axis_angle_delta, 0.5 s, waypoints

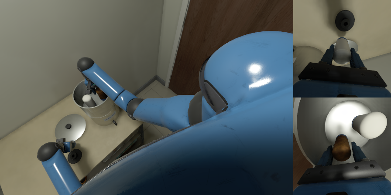R 604 -81 261, 0 0 -100, 50 87 0, 58. L 465 236 153, 34 2 -94, 43 89 18, 49. Base. Head -37 60. Camera 84 -40 948, 40 -30 -87, -61 -80 0

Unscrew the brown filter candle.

right position: -0.1 0.0 0.0; rotation: 0.00 0.00 -1.00 62.9
left position: 0.0 0.0 0.0; rotation: 0.09 -1.00 -0.02 0.1; gripper: 3.8
base: 0.0 -0.1 0.0
head: -0.2 0.0
